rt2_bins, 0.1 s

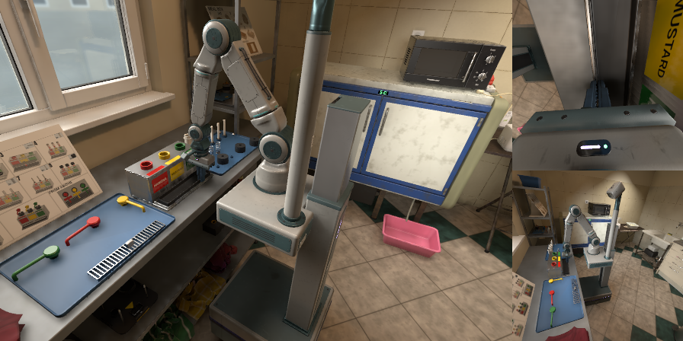R 388 42 832, 4 1 -100, 100 7 4, 2. Base. Camera -289 776 1483, 41 -74 -52, -86 -51 5

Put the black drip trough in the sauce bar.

0 128 128 128 129 131 128 255 128 128 128
